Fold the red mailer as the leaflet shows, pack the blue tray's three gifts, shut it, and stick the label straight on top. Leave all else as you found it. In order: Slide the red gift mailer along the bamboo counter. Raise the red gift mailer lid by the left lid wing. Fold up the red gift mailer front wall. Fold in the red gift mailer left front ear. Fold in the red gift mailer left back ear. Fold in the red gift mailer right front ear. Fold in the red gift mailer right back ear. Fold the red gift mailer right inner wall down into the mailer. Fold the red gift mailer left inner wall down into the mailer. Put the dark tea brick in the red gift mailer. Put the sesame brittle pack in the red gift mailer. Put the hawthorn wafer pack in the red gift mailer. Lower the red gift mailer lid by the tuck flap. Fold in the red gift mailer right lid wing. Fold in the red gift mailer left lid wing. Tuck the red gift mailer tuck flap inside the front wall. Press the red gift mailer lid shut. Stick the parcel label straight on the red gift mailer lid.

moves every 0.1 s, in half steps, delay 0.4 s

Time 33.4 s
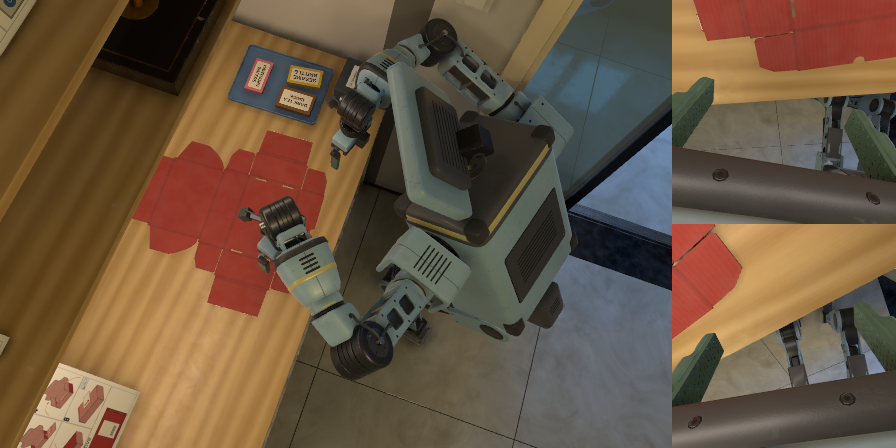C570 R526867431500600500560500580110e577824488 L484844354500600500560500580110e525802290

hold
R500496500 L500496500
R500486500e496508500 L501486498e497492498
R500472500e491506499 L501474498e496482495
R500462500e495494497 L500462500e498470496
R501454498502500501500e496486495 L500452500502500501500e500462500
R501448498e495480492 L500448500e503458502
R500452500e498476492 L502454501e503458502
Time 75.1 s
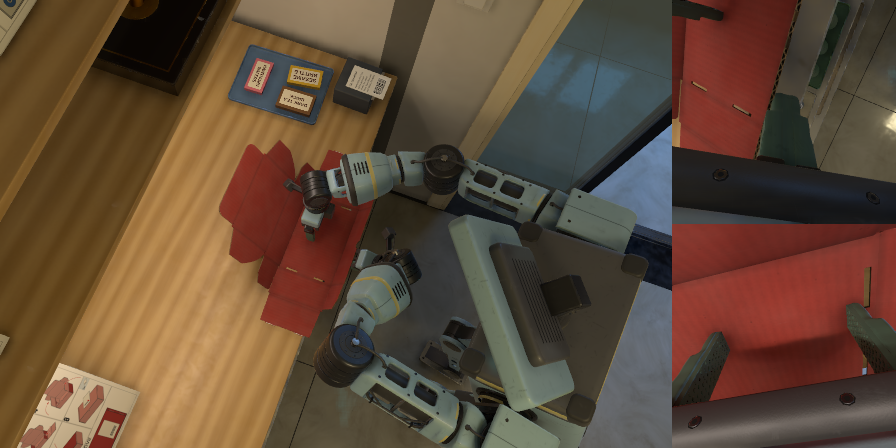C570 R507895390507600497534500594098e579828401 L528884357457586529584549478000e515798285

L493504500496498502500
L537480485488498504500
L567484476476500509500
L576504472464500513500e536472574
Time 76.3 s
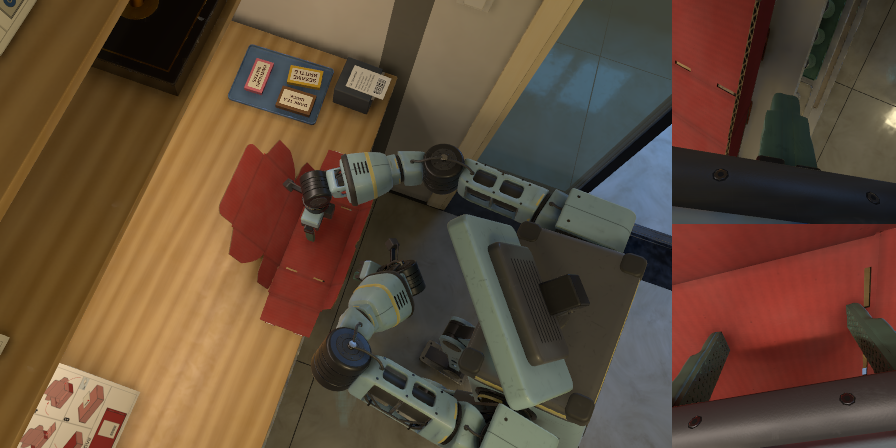C570 R507895390507600497534500594098e579828401 L532888348457587525585548479000e514800283

L478510467532486475500
L491504485
L497500501501498498500
hold
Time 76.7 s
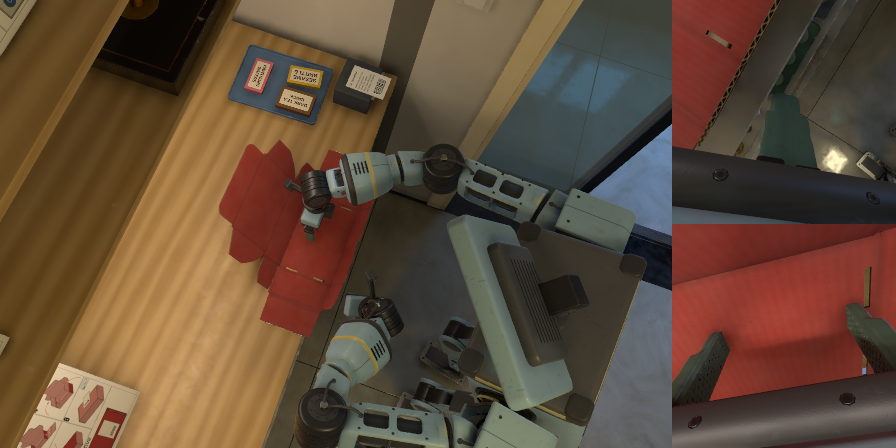C570 R507895390507600497534500594098e579828401 L528892336474585546596528503000e505810253

hold
L478490501501498498500
L450476504501496494500
L436470512503488488500
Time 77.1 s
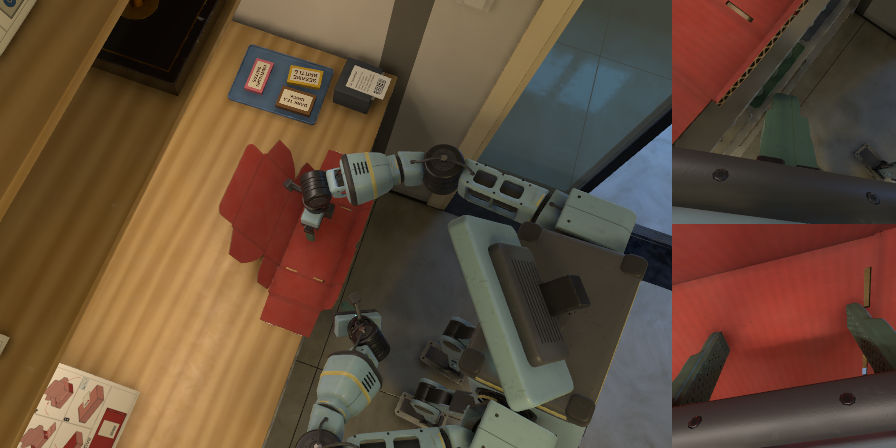C570 R507895390507600497534500594098e579828401 L525893331480580556598516513000e505815238

L436470524506476483500
L444476541506472483500e497482524
L455480557506474483500
L475486567505476484500
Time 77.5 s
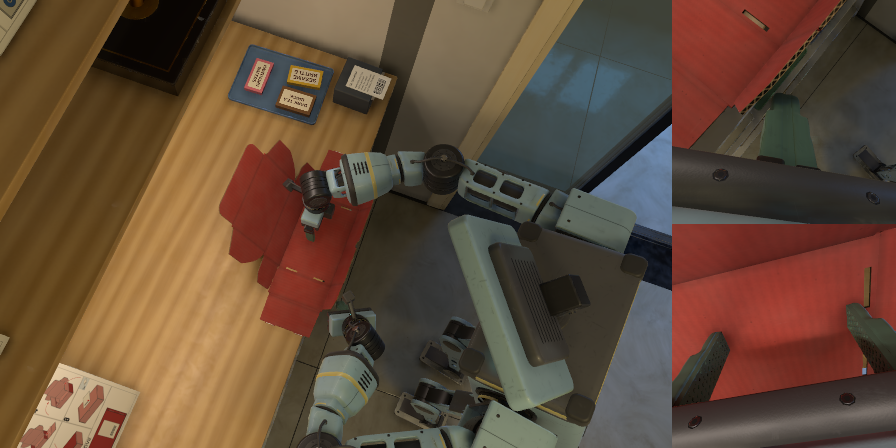C570 R507895390507600497534500594098e579828401 L520891332480580556598514515000e506812236

L499494570505480484500
L520502567506482487500
L533508556504486490500e503522556
L540512541503492495500e504518547
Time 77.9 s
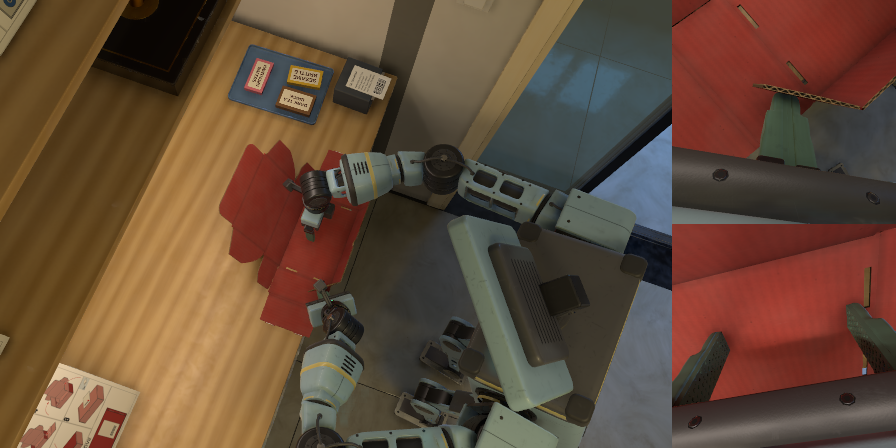C570 R507895390507600497534500594098e579828401 L508885340480580556594500534000e505808241

L539516529502496497500
L506508499500500500500
L460488466499506506500
L447486437496514510500
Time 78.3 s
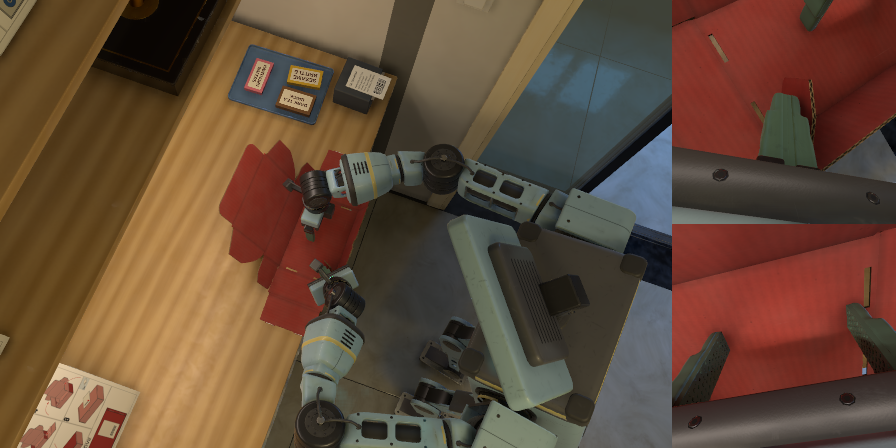C570 R507895390507600497534500594098e579828401 L511885354481581556588489546000e505812254

L461494422496522514500e499468422
L459496423494508510500e502474428
L442488431494482501500e505480439
L420488450495462492500e504486463
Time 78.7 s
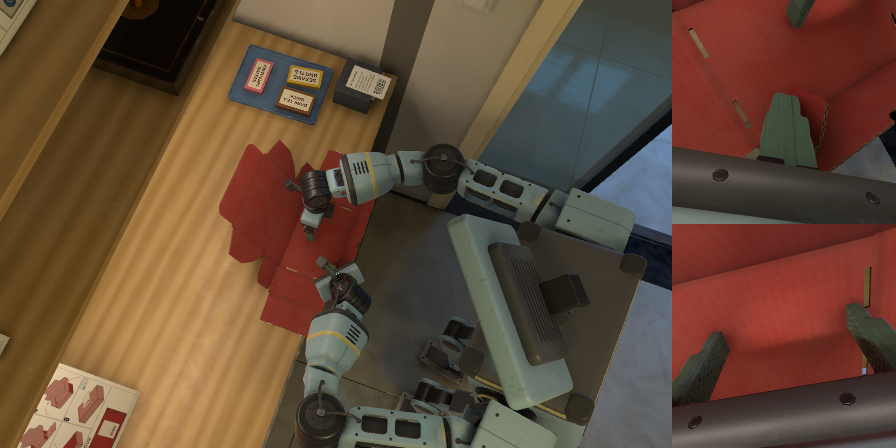C570 R507895390507600497534500594098e579828401 L512886354480580556588490546000e505812253

L398488472497450489500e502490489
L386498495498450487500e498498518
L385510515498454487500e495508546
L386516528500458488500e495514565
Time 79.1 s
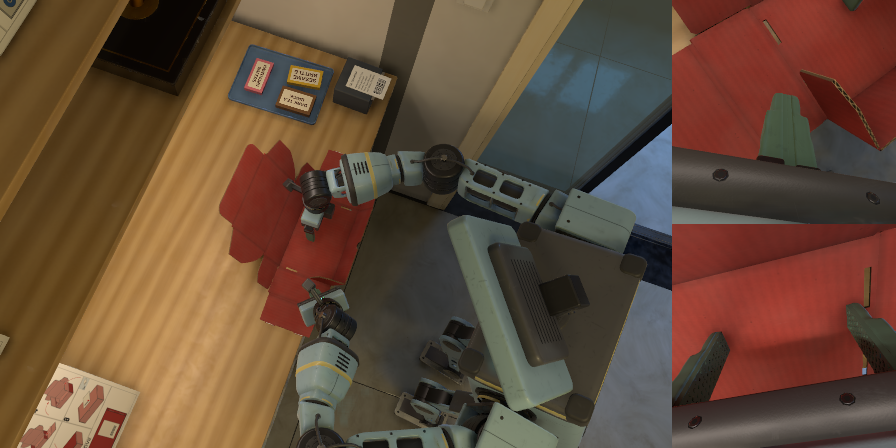C570 R507895390507600497534500594098e579828401 L501883337477581554590497544000e505807238

L392522534499460490500
L413532542499470494500
L440548552499482497500
L473546559
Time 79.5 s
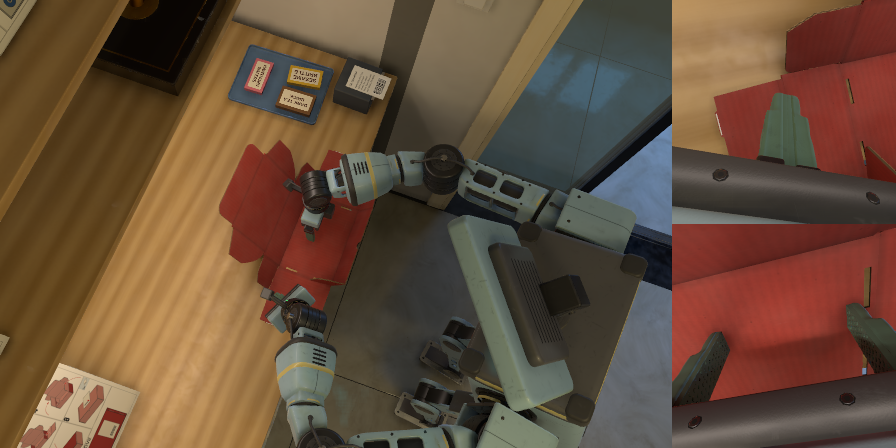C570 R507895390507600497534500594098e579828401 L477883334467584542567490573000e505806241

L503534560500498500500e514526568
L510518544e510510544
hold
hold
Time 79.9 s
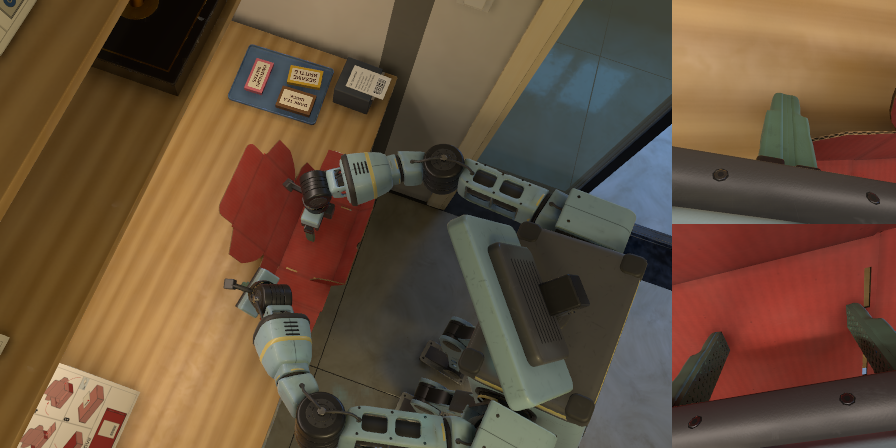C570 R507895390507600497534500594098e579828401 L458890343463587533548487587000e505814258

hold
L525492490501502491500
L553480479502504482500
L562472475503506480500
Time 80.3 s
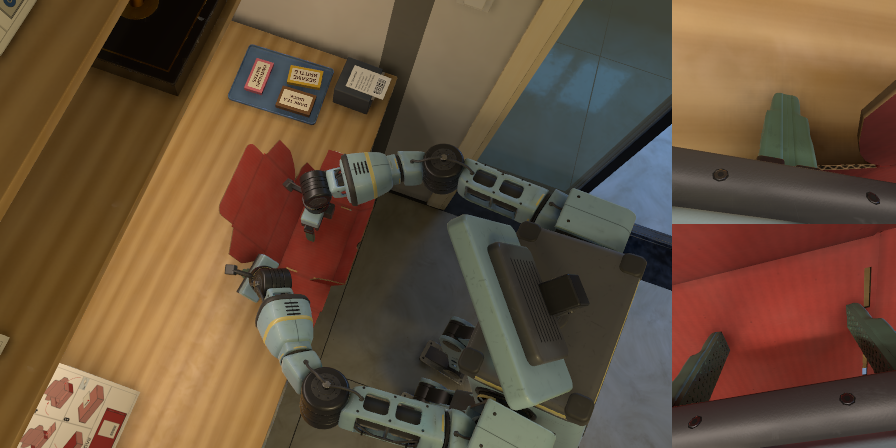C570 R507895390507600497534500594098e579828401 L459895352463587533547487587000e507818268

L562470480505506480500e492476453
L564470492510504480500e495480459
L567476506514504481500e497492463
L562484525517500480500e498506480
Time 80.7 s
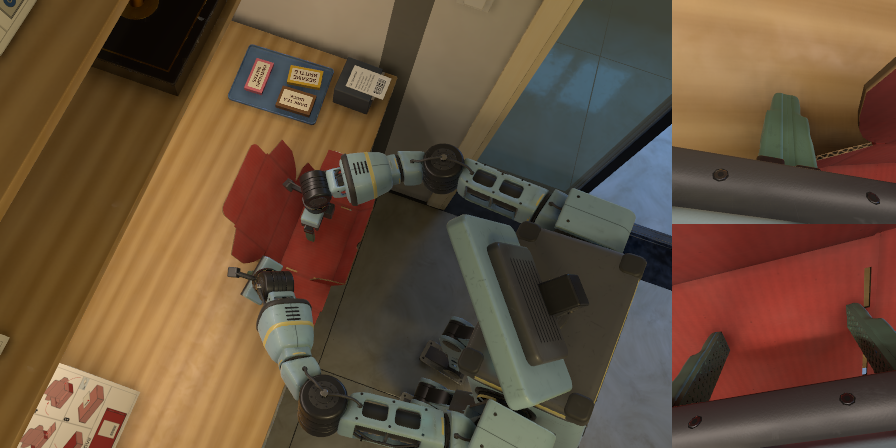C570 R507895390507600497534500594098e579828401 L464892349469589534548484586000e506815263

L556490542521496478500e500516496
L542498557524490477500e502522513
L528504565523484479500
L513514562518486483500
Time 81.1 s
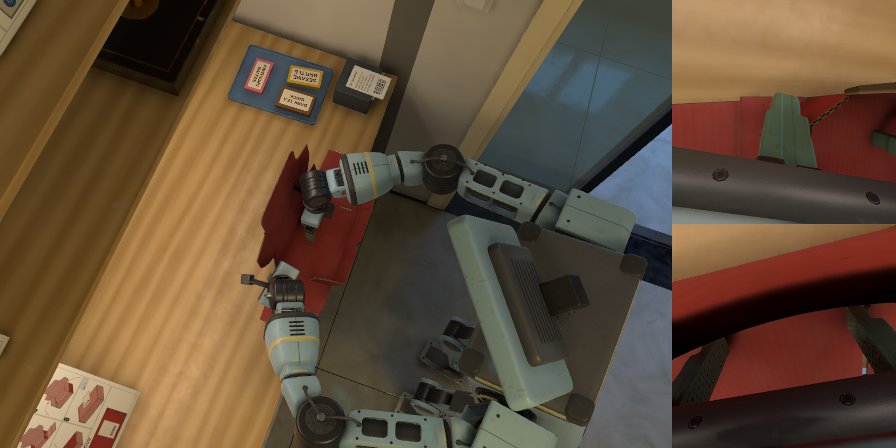C570 R507895390507600497534500594098e579828401 L479885347483589542547470583000e505811253

L498518556512490489500
L488524546508496495500
L487520532
L499498483496504502500
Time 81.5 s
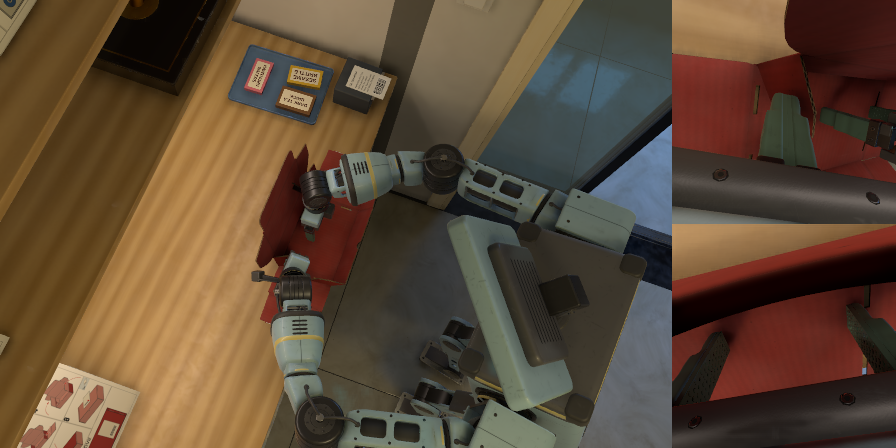C570 R507895390507600497534500594098e579828401 L488884358492583555534450579000e505816256

R506510499 L505476435488508509500e488458448
R506470499e502478508 L486478409478514520500e488448443
R506426499499498497460e505454519 L468484412468518525540e494452464
R507398504501496503460 L480466433451512507540e501446510
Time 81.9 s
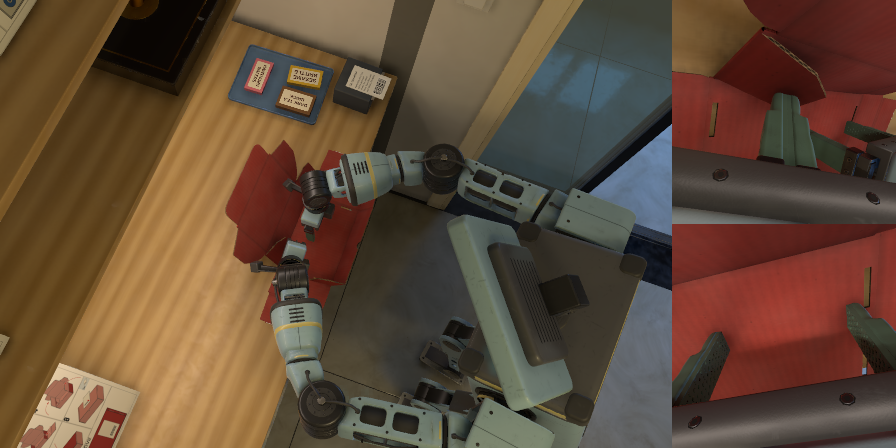C570 R507895390507600497534500594098e579828401 L487889368494580560528443577000e507822263

R516408508500490504460 L506446457439500488540e508440559
R533436516499480513460 L526438485444494480540e516448581
R550466522499470521460 L534446502454492476540e522466586
R559476522498466522460 L538452512460492477540
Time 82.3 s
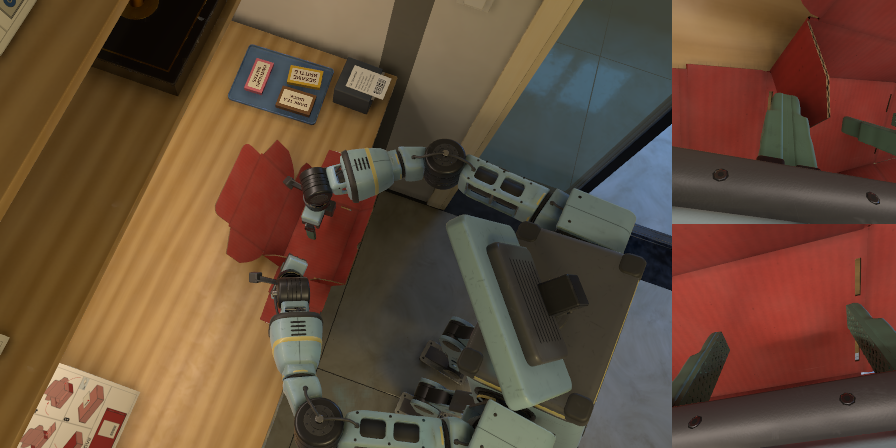C570 R507887390508600497533500594092e579823403 L485884352489587548542460581000e505813253

R568478523499460525465 L543470536472496485540
R579480528500454531500 L548490563484498492540
R591488528499448535500 L550510578492498495540
R598500523499444539500 L548526586497500498536e552524594
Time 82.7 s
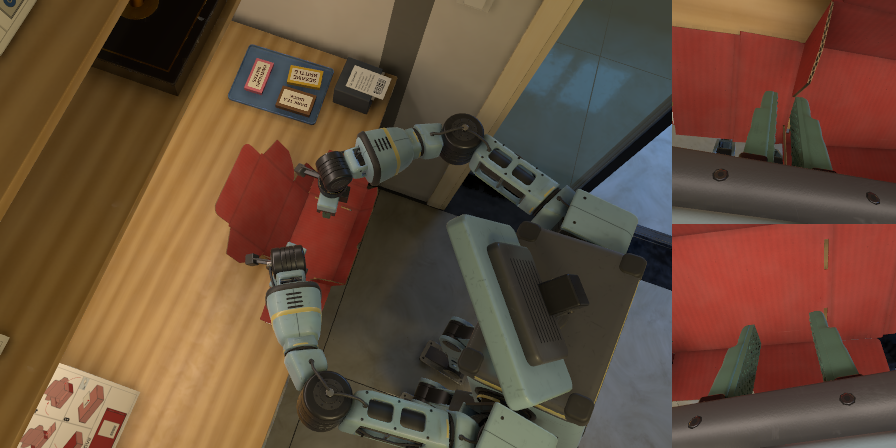C570 R513873392500600498522502597042e590815417 L487874347499599515538487592013e508802268

R603516517498440541500 L539554574
R600532510499440539500 L521586546
R574554506500444538500 L508604521
R534582502499452532500e578522496 L503600511
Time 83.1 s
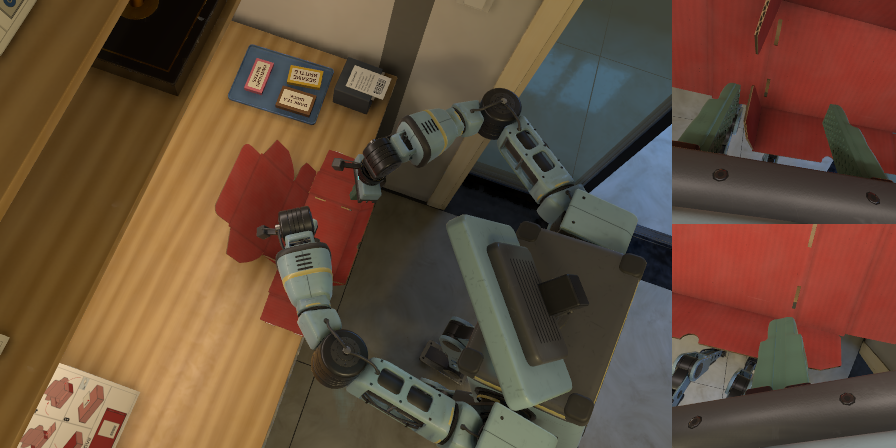C570 R531868399476597494484502599000e615816435 L498869359510599497534500594078e516804288

R500592504498466522500e518526494 L499578506
R477582511500484512500 L498552503
R475556510 L498532499
R485524505
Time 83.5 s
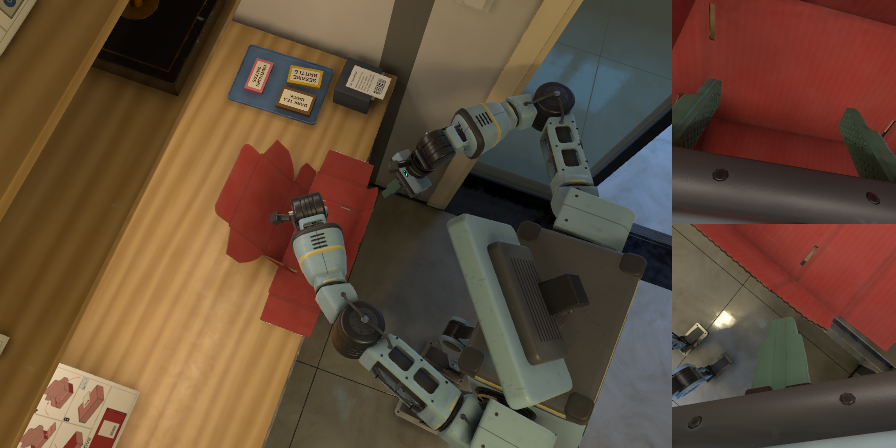C570 R552874402453586477443491582000e650821441 L505885371510599496534500594099e525815302

hold
L500516500
hold
hold
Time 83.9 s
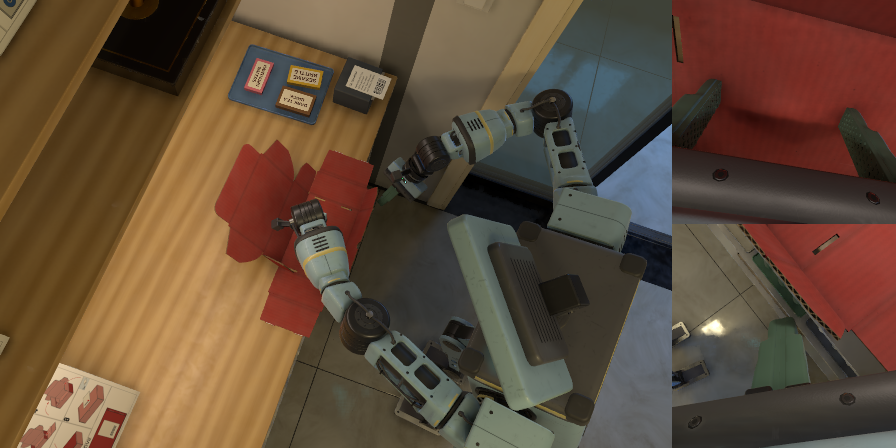C570 R549891403448580469432484572000e650827440 L505896371510599496534500594099e529823305

hold
hold
R496500502
hold
R496500502
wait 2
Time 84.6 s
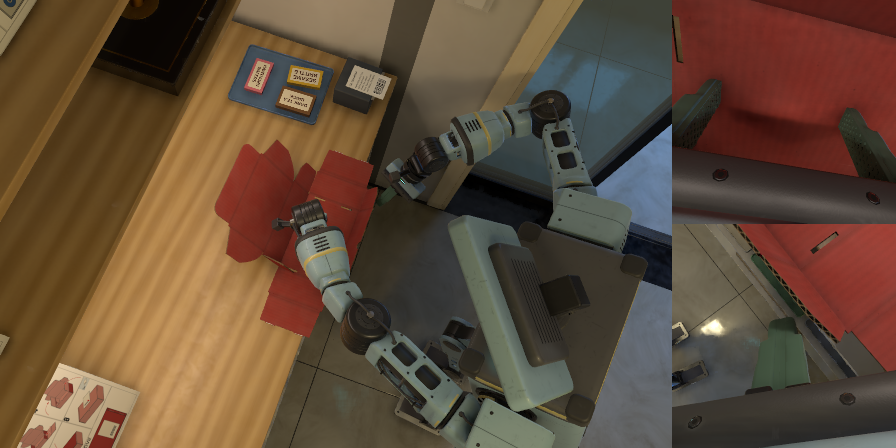C570 R549892403449580469433484572000e649827440 L505896371510599496534500594099e529823305

R478486520495506497500
R456472536492512495500
R442468530488520493500
R435472514483526489500
R431474497483526489500
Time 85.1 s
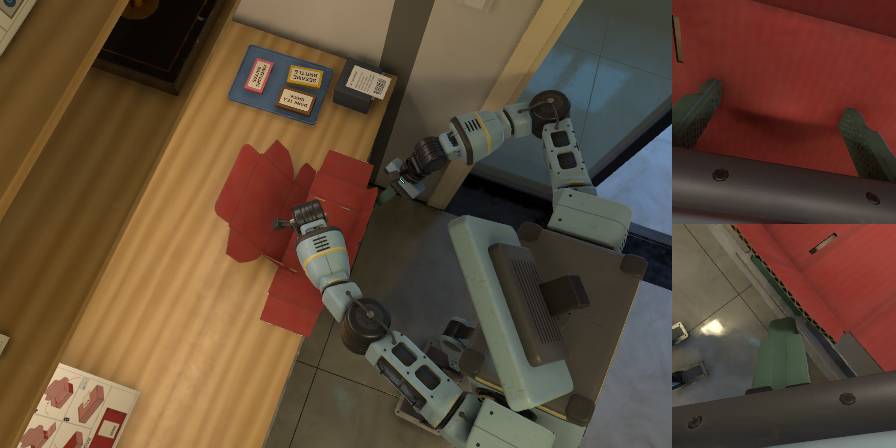C570 R548891404449580469433485573000e649827440 L505896371510599496534500594099e529823305

R435482479485524491500e437496492
R448492458486522492500
R462496444490520494500
R480504438492516495500
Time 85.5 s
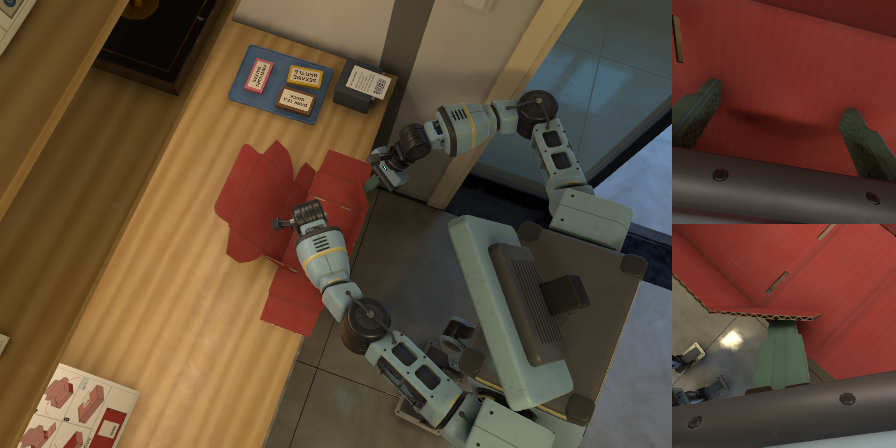C570 R536884408449580469445498583000e640827440 L504896372510599496534500594099e529823305

R495510440492512497500
R506518449494508499500
R509518466
R502502515502496501500
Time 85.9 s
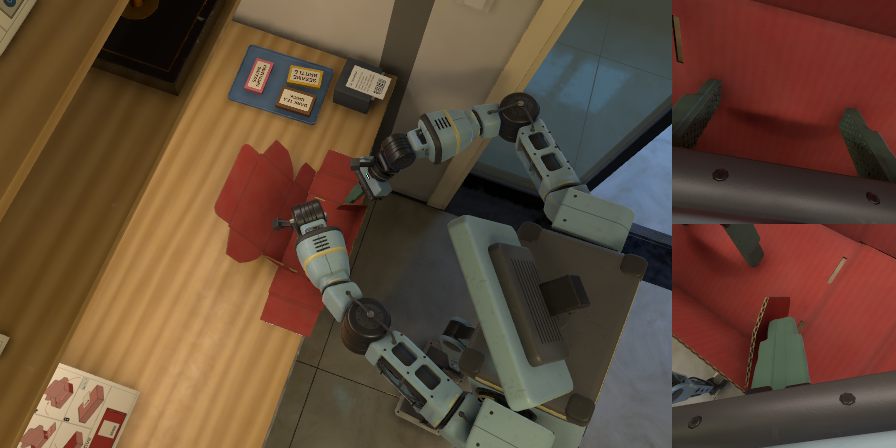C570 R526882398449581469459509591000e628827437 L504896372509599496534500594099e529823306

R494486567506490501500
R506486589511484505500e530480512
R523496587512482507500e544484513
R513494588508500503500e530488509 L500516500500500500500
